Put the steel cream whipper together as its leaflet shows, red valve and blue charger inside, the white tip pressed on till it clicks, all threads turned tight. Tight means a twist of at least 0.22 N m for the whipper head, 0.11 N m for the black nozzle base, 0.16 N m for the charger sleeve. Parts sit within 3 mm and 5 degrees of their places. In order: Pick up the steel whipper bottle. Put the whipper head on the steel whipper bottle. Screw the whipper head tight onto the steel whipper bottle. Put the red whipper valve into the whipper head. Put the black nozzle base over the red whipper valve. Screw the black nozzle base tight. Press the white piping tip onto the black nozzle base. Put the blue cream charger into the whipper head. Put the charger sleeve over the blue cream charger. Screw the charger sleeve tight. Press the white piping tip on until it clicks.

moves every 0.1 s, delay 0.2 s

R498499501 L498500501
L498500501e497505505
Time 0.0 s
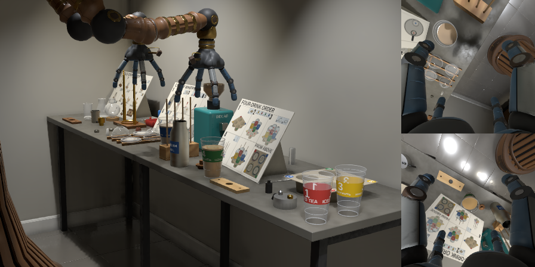C512 R504585780500600500470500595196t500390679i609500679m500609679r391500679e425520712 L429587909500600500530500405196t500610679i610500679m500390679r390500679e382522815

Le489514510
Le484519514
Le483519515
Le484517516
R499499500 Le484516517
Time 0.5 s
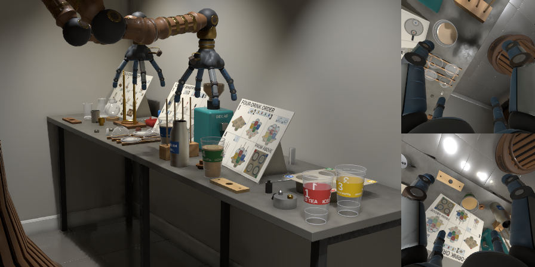C512 R504585780500600500470500595196t500390679i609500679m500609679r391500679e425520712 L429587909499600501530501405196t500610679i610500679m500390679r390500679e377527818

Le485516517
Le486515518
Le486513518
L499499501e486511518
Le487511518
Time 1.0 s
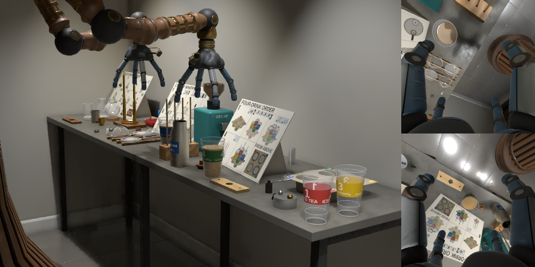C512 R504585780500600500470500595196t500390679i609500679m500609679r391500679e425520712 L429587909499600501530501405196t500610679i610500679m500390679r390500679e367537826

Le488510518
Le489509517
Le490508516
Le490507516
Le491506516
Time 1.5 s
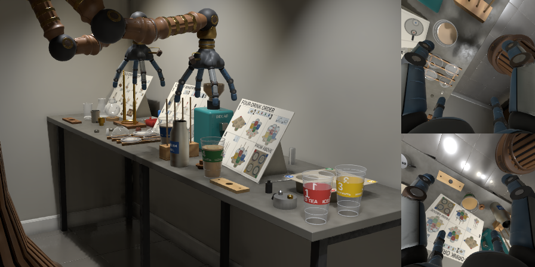C512 R504585780500600500470500595196t500390679i609500679m500609679r391500679e425520712 L429587909499600501530501405196t500610679i610500679m500390679r390500679e357544838

Le492505515
Le493504514
Le493503513
Le494503513
Le495503512
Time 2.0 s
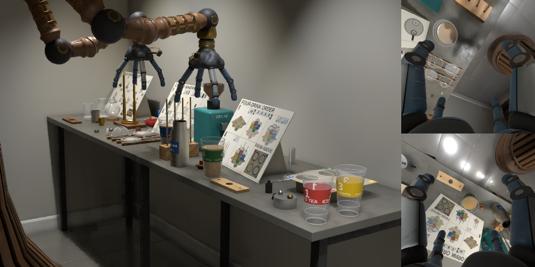C512 R504585780500600500470500595196t500390679i609500679m500609679r391500679e425520712 L429587909499600500530501405196t500610679i610500679m500390679r390500679e352547844

Le495502511
Le496501511
Le496501510
L498500500e497501510
Le497501509
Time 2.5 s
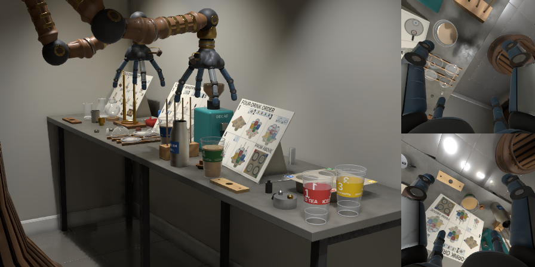C512 R504585780500600500470500595196t500390679i609500679m500609679r391500679e425520712 L429587909500600500530500405196t500610679i610500679m500390679r390500679e348549851

Le498501509
Le498501509
hold
Le499500508
hold
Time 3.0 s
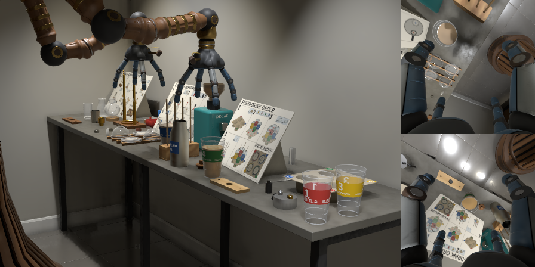C512 R504585780500600500470500595196t500390679i609500679m500609679r391500679e425520712 L429587909500600500530500405196t500610679i610500679m500390679r390500679e344550856

Le498500509
hold
Le499499508
hold
Le499500509
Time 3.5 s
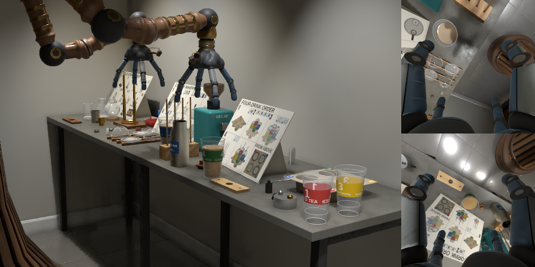C512 R504585780500600500470500595196t500390679i609500679m500609679r391500679e425520712 L429587909500600500530500405196t500610679i610500679m500390679r390500679e343550860

hold
Le499500509
hold
Le499499508
hold
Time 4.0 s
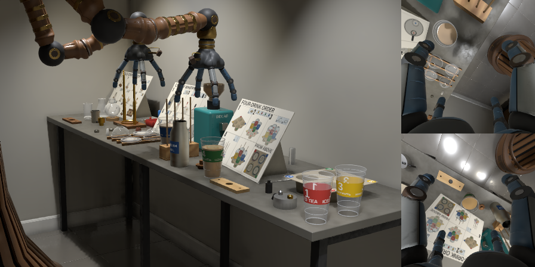C512 R504585780500600500470500595196t500390679i609500679m500609679r391500679e425520712 L429587909500600500530500405196t500610679i610500679m500390679r390500679e341551863

Le499499509
hold
Le499499509
hold
Le499499509
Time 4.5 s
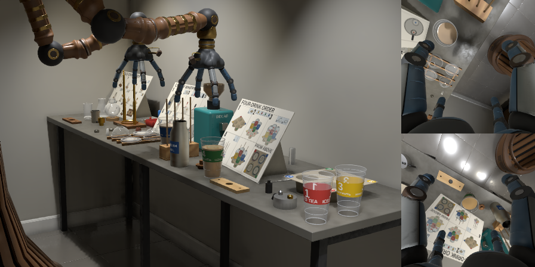C512 R504585780500600500470500595196t500390679i609500679m500609679r391500679e425520712 L429587909500600500530500405196t500610679i610500679m500390679r390500679e339551867

hold
Le499498510
hold
R496495505t500505500i495500500m500495500r505500500 L497492501498496497500t500495500i495500500m500505500r505500500e496499510
R491486517500498500500t500510500i490500500m500490500r510500500 L496475501494490491500t500489500i489500500m500511500r511500500e492501507
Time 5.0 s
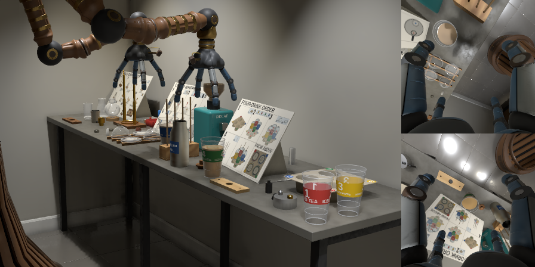C512 R504585780500600500470500595196t500390679i609500679m500609679r391500679e425520712 L429587909500600500530501405196t500610679i610500679m500390679r390500679e337550870

R487482525500496500500t500511500i489500500m500489500r511500500 L492466504492486488500t500488500i488500500m500512500r512500500e489502506
R486489527500496500500t500509500i489500500m500489500r511500500 L489470504492487489500t500491500i489500500m500511500r511500500e487501506
R487497526500497500500t500507500i489500500m500489500r511500500 L487477505493489491500t500494500i489500500m500511500r511500500e487501506
R488500525500497500500t500506500i489500500m500489500r511500500 L488479505493490492500t500495500i489500500m500511500r511500500e489501504
R486500530500496500500t500506500i489500500m500489500r511500500 L483478507491489491500t500495500i489500500m500511500r511500500e487502499
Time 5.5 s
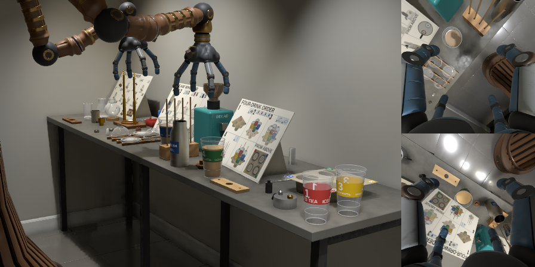C512 R500580791500600500466500594173t500403679i596500679m500596679r404500679e427519715 L426574910517598492546485413172t500596679i596500679m500404679r404500679e331551873

R481499540500494500500t500506500i489500500m500489500r511500500 L473474510487485488500t500493500i490500500m500510500r510500500e483504493
R479499542500494500500t500507500i489500500m500489500r511500500 L470474508486484488500t500492500i496500500m500504500r504500500e482504489
R481499537500495500500t500508500i489500500m500489500r511500500 L475477500487487490500t500492500i496500500m500504500r504500500e485503489
R484499531501495499500t500509500i489500500m500489500r511500500 L481479492488489491500t500497500i499500500m500501500r501500500e489502488
R485500532501495500500t500509500i489500500m500489500r511500500 L485480484487489491500t500496501i486500500m500514500r514500500
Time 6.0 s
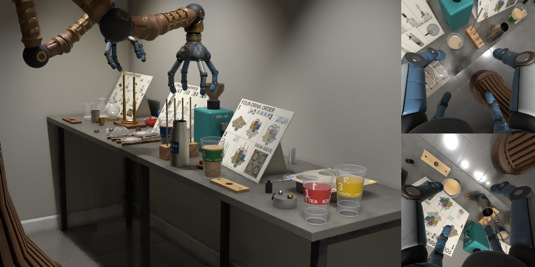C512 R491580810500600499457501590146t500413679i579500679m500579679r421500679e429519726 L415561913539590480560458432149t500586679i582500679m500418679r418500679e322553869

R482502539500495500500t500509500i488500500m500488500r512500500 L492480472484487490500t500499500i498500500m500502500r502500500
R480507544500494500500t500509500i488500500m500488500r512500500 L497481462481486490500t500497500i496500500m500504500r504500500
R480516542501494500500t500509500i488500500m500488500r512500500 L500483457479486490500t500497499i505500500m500495500r495500500
R483527534501496500500t500511500i488500500m500488500r512500500 L501483457478487489500
R488538522501498499500t500512500i488500500m500488500r512500500 L501483457477488489500
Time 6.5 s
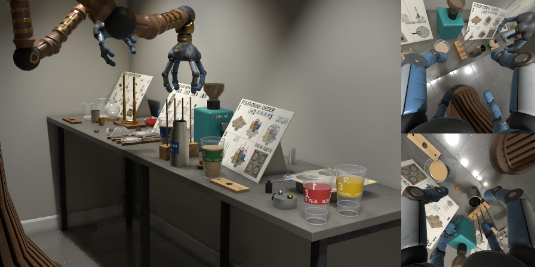C512 R481584834500600499447500585113t500429679i561500679m500561679r439500679e431518743 L411549897563570467563429469138t500581679i576500679m500424679r424500679e317555847

R493541511t500512500i494500500m500494500r506500500 L501484456476489490500e502490441
R497536503t500513500i495500500m500495500r505500500 L501484455476491490500e505486440
R499525499t500502499i496500499m500496499r504500499 L502483455475492490500
R500512497t500508498i485500496m500485496r515500496 L502484456475493491500e499480445
Rt500504500i499500500m500499500r501500500 L502484457474495491500
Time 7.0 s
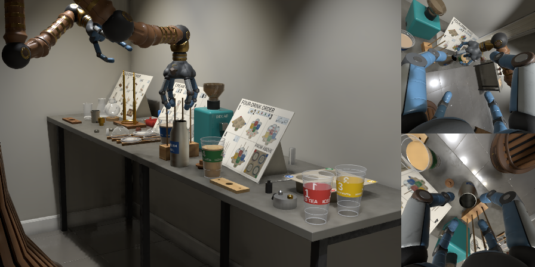C512 R477602841500600499446500584085t500446679i550500679m500550679r450500679e427520750 L413540876580543458551415512139t500579679i579500679m500421679r421500679e317550821

Rt500507499i494500498m500494498r506500498 L501484457474496491500
Rt500502501i507500502m500507502r493500502 L501485460475497492500
L501488466479499493500e507473461
L501491475484500494500e514477471
L500495488e511488486
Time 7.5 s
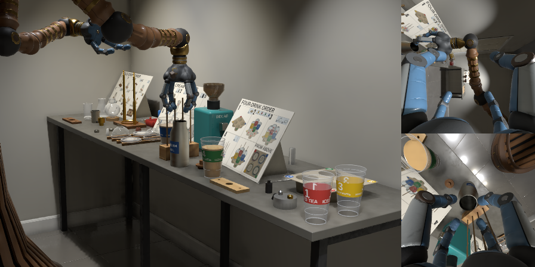C512 R477604840500600500446500584074t500451678i545500678m500545678r455500678e427521750 L414530853588508454536425555139t500579679i579500679m500421679r421500679e317536790

L499498497
hold
hold
hold
hold
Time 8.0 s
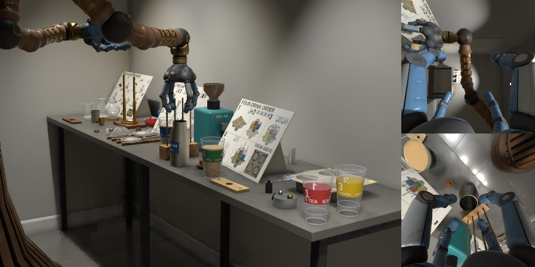C512 R478604841500600500446500584078t500451679i549500679m500549679r451500679e426521750 L415528848588500453533429562139t500579679i579500679m500421679r421500679e321529782

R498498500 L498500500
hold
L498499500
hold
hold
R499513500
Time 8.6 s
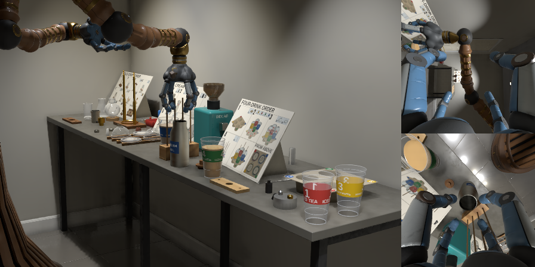C512 R477603841500600500446500584078t500451679i549500679m500549679r451500679e426521750 L415528848588500453533429562139t500579679i579500679m500421679r421500679e321530782

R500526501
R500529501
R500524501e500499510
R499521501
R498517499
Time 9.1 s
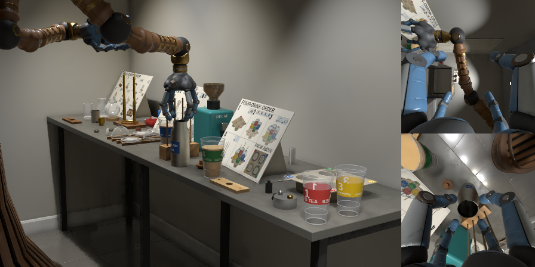C512 R478614841500600500446500584078t500451679i549500679m500549679r451500679e425522753 L415528848588500453533429562139t500579679i579500679m500421679r421500679e321530782

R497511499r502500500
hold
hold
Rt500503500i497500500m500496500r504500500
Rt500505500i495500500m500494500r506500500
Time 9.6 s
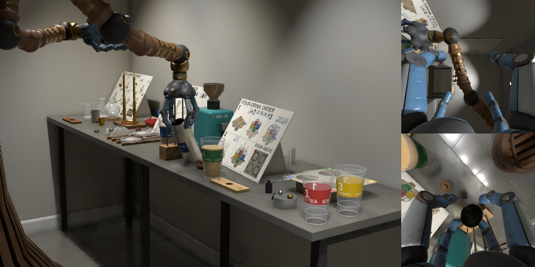C512 R478620841500600500446500584079t500451679i549500679m500549679r451500679e424523755 L415528848588500453533429562139t500579679i579500679m500421679r421500679e321530782

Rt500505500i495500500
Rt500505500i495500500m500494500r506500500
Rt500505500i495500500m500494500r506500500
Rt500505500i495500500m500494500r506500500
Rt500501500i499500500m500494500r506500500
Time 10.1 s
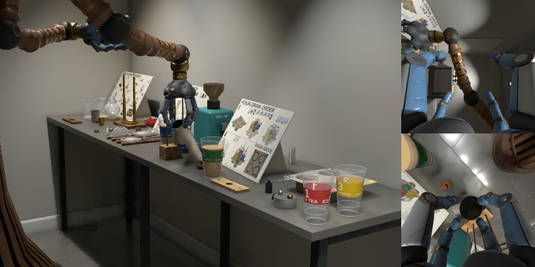C512 R478620841500600500446500584066t500457679i544500679m500543679r458500679e424522755 L415528848588500453533429562139t500579679i579500679m500421679r421500679e321530782

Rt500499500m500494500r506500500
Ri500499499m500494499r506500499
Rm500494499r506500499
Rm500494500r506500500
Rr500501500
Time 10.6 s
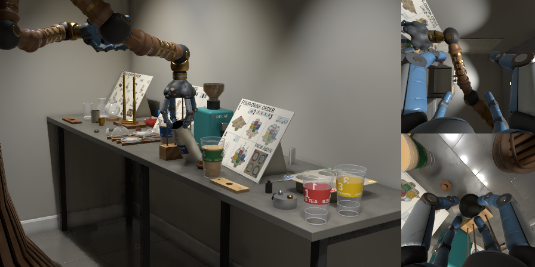C512 R478620841500600500446500584057t500458679i543500679m500534679r467500679e424522755 L415528848588500453533429562139t500579679i579500679m500421679r421500679e321530782

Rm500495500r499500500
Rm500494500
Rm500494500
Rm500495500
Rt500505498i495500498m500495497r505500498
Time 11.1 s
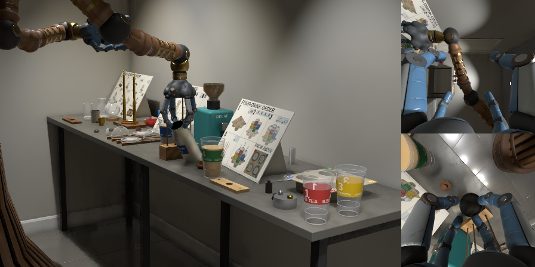C512 R478620841500600500446500584050t500458679i544500679m500527679r468500679e424522755 L415528848588500453533429562139t500579679i579500679m500421679r421500679e321530782

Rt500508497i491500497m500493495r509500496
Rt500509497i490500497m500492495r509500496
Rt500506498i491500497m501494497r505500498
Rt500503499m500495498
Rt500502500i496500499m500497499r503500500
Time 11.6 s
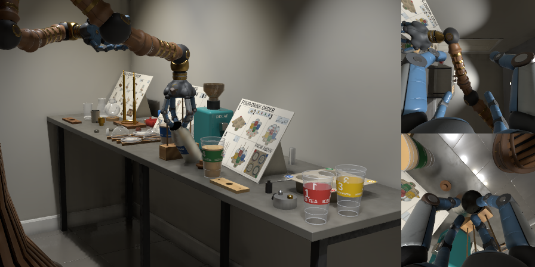C512 R478620841500600500446500584034t500465677i537500677m500519675r476500675e424522755 L415528848588500453533429562139t500579679i579500679m500421679r421500679e321530782

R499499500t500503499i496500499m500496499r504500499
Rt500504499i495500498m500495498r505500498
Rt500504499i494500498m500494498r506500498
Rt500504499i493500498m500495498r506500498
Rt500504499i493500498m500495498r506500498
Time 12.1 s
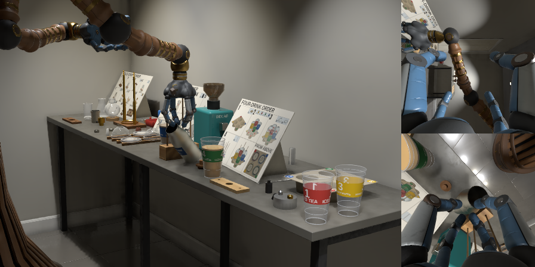C512 R478620841500600500446500584025t500469676i531500675m500513673r480500674e424522755 L415528848588500453533429562139t500579679i579500679m500421679r421500679e321530782

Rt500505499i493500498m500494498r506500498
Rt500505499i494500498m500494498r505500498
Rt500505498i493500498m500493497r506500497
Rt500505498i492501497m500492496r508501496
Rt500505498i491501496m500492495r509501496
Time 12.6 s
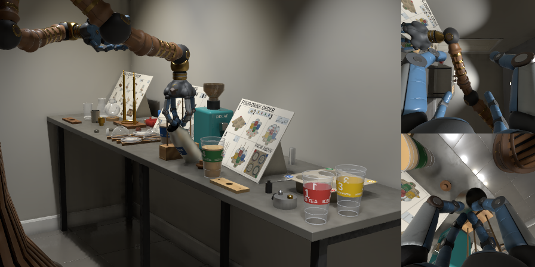C512 R478620841500600500446500584013t500475674i525499673m500508672r486499672e424522755 L415528848588500453533429562139t500579679i579500679m500421679r421500679e321530782

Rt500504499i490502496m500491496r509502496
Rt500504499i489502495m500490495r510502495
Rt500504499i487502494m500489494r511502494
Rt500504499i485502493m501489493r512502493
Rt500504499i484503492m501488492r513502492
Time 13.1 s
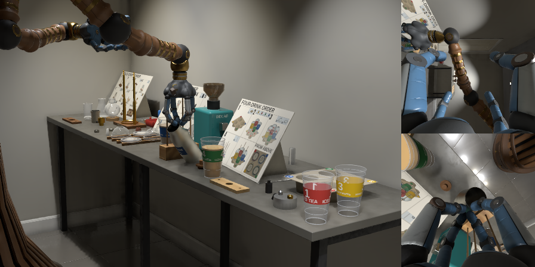C512 R478620841500600500446500584003t500482672i524498674m500504672r488497672e424522755 L415528848588500453533429562139t500579679i579500679m500421679r421500679e321530782

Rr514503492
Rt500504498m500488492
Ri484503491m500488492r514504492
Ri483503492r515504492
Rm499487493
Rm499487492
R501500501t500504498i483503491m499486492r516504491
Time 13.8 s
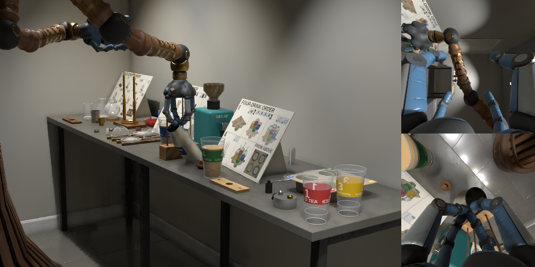C512 R478620841501600500446500584000t500484672i523497674m501503671r489496673e424523755 L415528848588500453533429562139t500579679i579500679m500421679r421500679e321530782

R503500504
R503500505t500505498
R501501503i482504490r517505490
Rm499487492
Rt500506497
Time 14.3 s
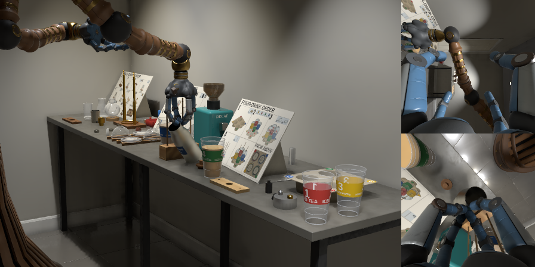C512 R479619842501600500446500584000t500484673i522496675m501501671r489495674e425521757 L414528848588500453533429562139t500579679i579500679m500421679r421500679e321530782

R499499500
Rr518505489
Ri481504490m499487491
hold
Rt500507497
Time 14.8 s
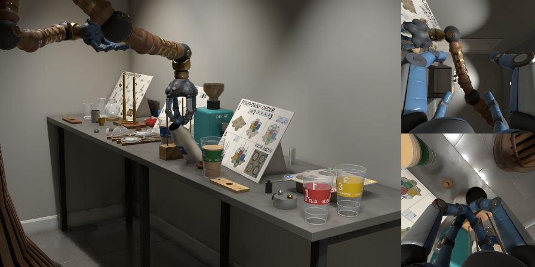C512 R480619843501600500446500584000t500484673i522496675m501500672r489495674e425521757 L415528848588500453533429562139t500579679i579500679m500421679r421500679e321530782

hold
Rt500502499i488504494m500493496r512504493
Rt500496502i497504499m501502502r503504499
Rt500492503i503504501m501508504r496504502
Rt500493503r496503502
Rt500498501i496502498m501503501r501502499
Rt500508496i485500493m500490494r513501492
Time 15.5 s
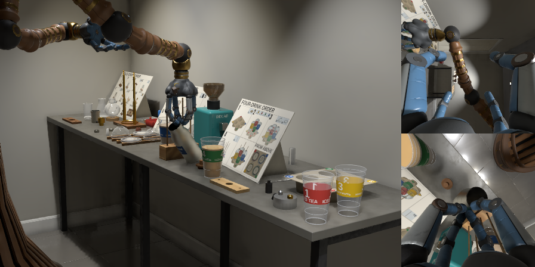C512 R479619843501600500446500584002t500481675i524498677m502502673r487496676e425521757 L415528848588500453533429562139t500579679i579500679m500421679r421500679e321530782

Rt500514492i477500487m500481487r521501486
hold
Rt500507497m501486490
Rt500501500i489502494m501494496r509503494
Rt500495503i498502499m502503502r501503500
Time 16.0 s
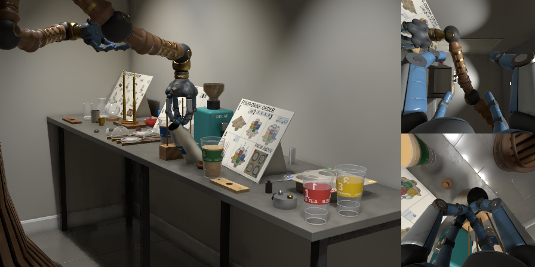C512 R480619843501600500446500584000t500485673i522498676m501501672r489496674e425521757 L415528849588500453533429562139t500579679i579500679m500421679r421500679e321530782

Rt500492504i503501501m502509505r495502503
hold
Rt500498501i497500498m502504502r501501499
Rt500508496i485499493m501492495r513501492
Rt500514492i477499487m500483488r521501486
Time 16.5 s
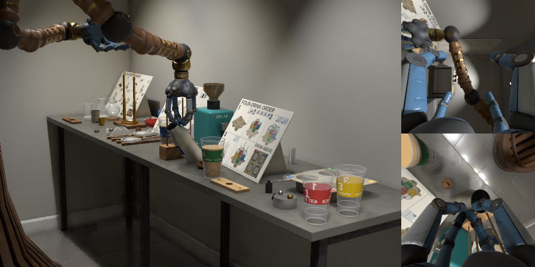C512 R479619843500600500446500584007t500478677i525501677m502504673r485497677e425521757 L415528848588500453533429562139t500579679i579500679m500421679r421500679e321530782

hold
Rt500505497i484500491m501491494r513503492
Rt500499501i494501497m501501501r504502498
Rt500493504i503501501m501509506r495502503
Rt500492503m502510506r495502503
Rt500494502
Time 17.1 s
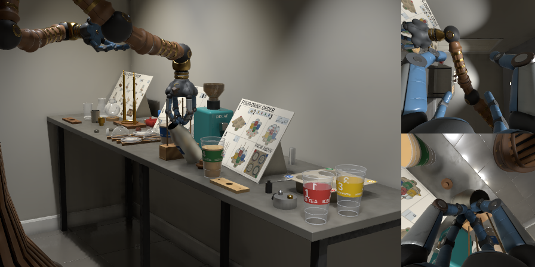C512 R479619843501600500446500584000t500484674i521499676m502499670r489496674e425521757 L415528849588500453533429562139t500579679i579500679m500421679r421500679e321530782

Rt500504498i491499496m501498499r507501496
Rt500512494i480499490m500487492r518501489
Rt500514492i477499487m500483488r521501486
R499499500t500509495m500486491r518502489
R501498502t500504498i487500492m500494496r512502493
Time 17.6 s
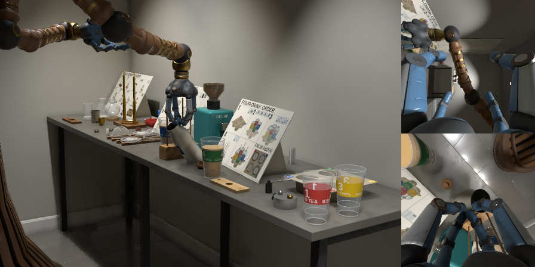C512 R479619843500600500446500584000t500482675i523500677m502502672r488497675e425521757 L415528848588500453533429562139t500579679i579500679m500421679r421500679e321530782

R504498505t500497501i496500497m501503502r503502498
R505498506t500492504i504501501m501511506r495502503
R505498506
R505498506t500496502i501500500m501509505r497501501
R505498506t500506497i489499495m500495497r510500494
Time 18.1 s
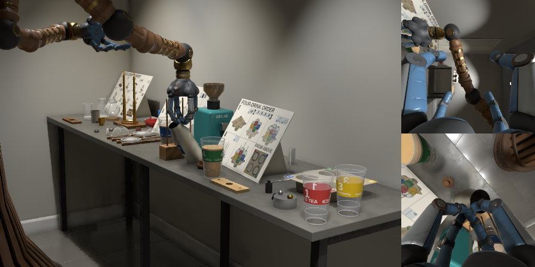C512 R481619844500600500446500584000t500481675i522500676m503499670r487497675e426519760 L414528848588500453533429562139t500579679i579500679m500421679r421500679e321530782

R506497506t500514493i479499489m500484490r520501488
R506497507t500514493i478500488m500482489r520501488
R505498507t500508495m500486491r517502489
R506498507t500503498i487501493m500493495r511502493
R506498507t500497501i496501498m501502501r503502498
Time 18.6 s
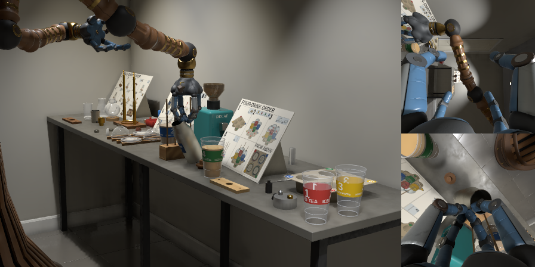C512 R485618848500600500446500584000t500484674i520499675m502500671r489496674e428516766 L415528849588500453533429562139t500579679i579500679m500421679r421500679e321530782

R506498506t500492504i504501502m501509506r494502503
R506499506
R505499506t500499501i497500499m501503502r502501499
Rt500509495i486500492m501490492r514501491
R499499500t500515492i479500488m500482487r521501487
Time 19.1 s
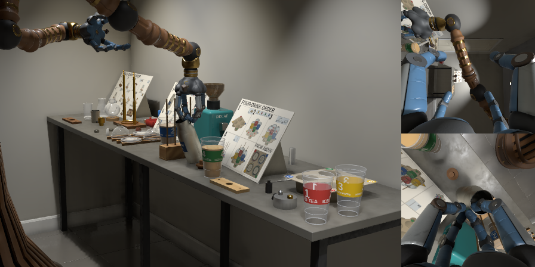C512 R490618852500600500446500584008t500477677i524500677m503505674r484498677e428510776 L415528849588500453533429562139t500579679i579500679m500421679r421500679e321530782

Rm500484489
Rt500507496i484501490m500488491r515502490
Rt500500499i492501496m501497498r506502497
Rt500494503i501501500m501505503r497501502
Rt500492504i504501502m501509505r494501504
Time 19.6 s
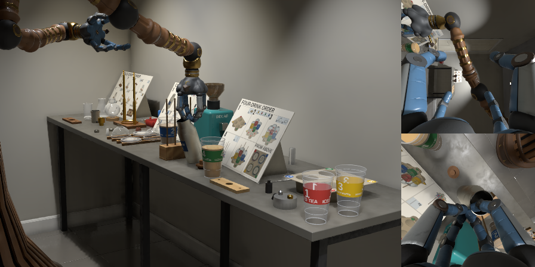C512 R490618853500600500446500584000t500485674i519499675m503500671r489496674e428510776 L415528849588500453533429562139t500579679i579500679m500421679r421500679e321530782

hold
Rt500503498i492500496m501497498r506501496
Rt500512493i482500489m500485489r518501488
Rt500514492i479500488m500481487r521501486
Rt500509495i482500489m500485490r516502489
